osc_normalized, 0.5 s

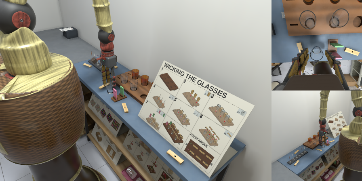R 405 -50 63, 0 0 -100, -27 -96 0, 65. Camera -273 -730 666, 66 49 -57, 60 -80 1

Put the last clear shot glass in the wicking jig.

[0.003, -0.001, -0.001, 0.000, 0.000, 0.000, 0.33]
